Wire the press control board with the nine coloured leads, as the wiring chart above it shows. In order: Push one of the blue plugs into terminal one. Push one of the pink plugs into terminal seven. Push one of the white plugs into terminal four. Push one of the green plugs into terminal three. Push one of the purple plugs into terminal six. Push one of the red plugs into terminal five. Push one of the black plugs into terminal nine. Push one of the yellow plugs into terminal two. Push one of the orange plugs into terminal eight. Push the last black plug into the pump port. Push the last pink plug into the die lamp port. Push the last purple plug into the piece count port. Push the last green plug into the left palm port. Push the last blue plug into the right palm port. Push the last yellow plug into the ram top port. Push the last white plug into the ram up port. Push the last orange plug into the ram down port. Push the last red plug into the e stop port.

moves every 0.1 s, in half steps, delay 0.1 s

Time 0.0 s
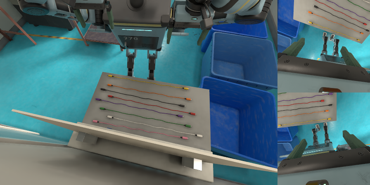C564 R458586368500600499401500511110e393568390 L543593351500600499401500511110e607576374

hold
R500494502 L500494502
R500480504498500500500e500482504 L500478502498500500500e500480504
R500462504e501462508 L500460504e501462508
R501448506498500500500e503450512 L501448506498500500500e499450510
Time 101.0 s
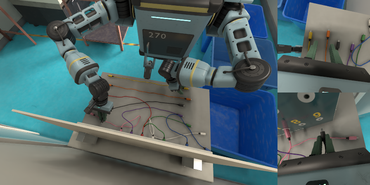C564 R447674292489588454403500524012e408601376 L563672337555583487476501403036e595596312

R498506492 L548526549500462498500
L540530540500472498500
L529532530500482498500
L516522517
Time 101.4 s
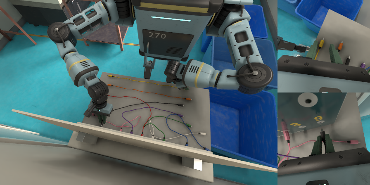C564 R447675290490588454402500522012e409602375 L573678347557582500500501400036e603602312

L505508505500498500500
L500500500
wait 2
R500500500500498500500
hold
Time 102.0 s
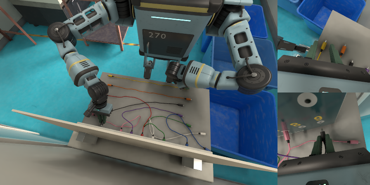C564 R446675290489588454402500522012e409602375 L574680348557582501502500400036e604605313

L502500498
hold
L500500500
hold
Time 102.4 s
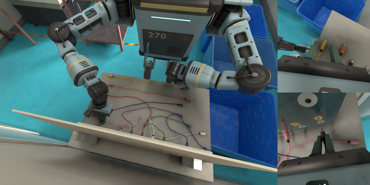C564 R446675290490588454402500521012e409602375 L574680348557582501502500400036e604604313

hold
R496498493 L497510497500498500500
R495498485498500500500 L494522493500496500500
R496498482 L495532495500496500500
R497500484 L498536498
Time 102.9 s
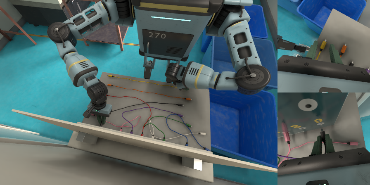C564 R446675288490588454402500521012e409602375 L573682347558582502504500400036e604606313

R494500483 L500532500
R496500482 L500522500500500500464
R496500482 L500512500
R496500480
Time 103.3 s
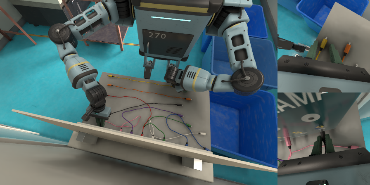C564 R445675285490588454402500521012e410602373 L573689347558582503504500400029e603610313

R495500477 L500502502500500502500
R494498473
R494498475
R496498480
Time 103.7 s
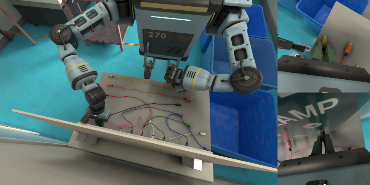C564 R445675283490589455402500521012e412602371 L573689348557582502504500400013e603610314

R498498492
R501500504
R501500506
hold
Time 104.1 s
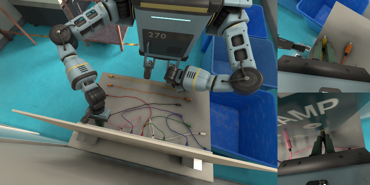C564 R445675283490588454402500521012e411602372 L573689347557582503504500400013e603610313

hold
hold
R499500496
R498500492500500500518
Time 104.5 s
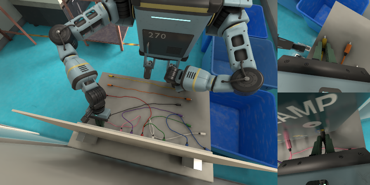C564 R445675283490588453402500521012e411602372 L573689347557582503504500400013e603610313

hold
R500498500500502500524 L500498498500502500500
R507490531 L499478496500508500500
R513476559500506500500 L498456492500516500500e492464493
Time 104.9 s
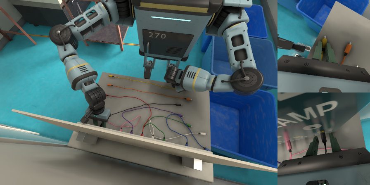C564 R445675283490588453402500522036e411602372 L573689347557582502504500400013e603610313

R510476563500520500500 L494448481500526500500
R504486556500532500500 L491452467500534500500
R502492549500538500500e495492507 L488462454500536500500
R502496547502538500500 L482474445500536500500
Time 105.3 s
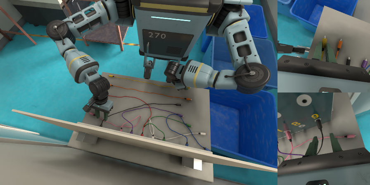C564 R446670295484588455406500535036e407601377 L572679343556582492486500401013e601602312

R500496547502538500500 L479484441500538500500
R499500549502540500500 L478490439500538500500
R499502549500540500500 L478492439500538500500
R500504547500538502500 L478492439500538500500
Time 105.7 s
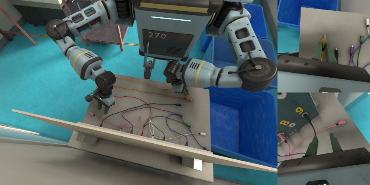C564 R446670305472588462420500560036e407600378 L568675331552582477459500409013e600595312

R498504548500538502500 L478492439500538500500
R498502548500538500500 L478492439498538500500
R499504549500538500500 L477492442498538502500
R501506551502540500500 L477492442500536502500
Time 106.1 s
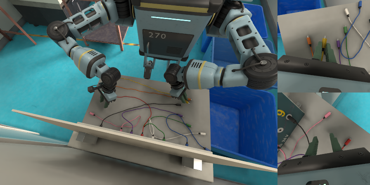C564 R446670316462588471441501581036e407602378 L563673317544582463435500424013e601590312

R501506551502540500500 L477494440500536500500e509474502
R500502547500538500500 L477492440500538500500e509474502
R501504549500538500500 L475492442500538500500e515478501
R501506549500538500500 L477492444500538502500e519482504
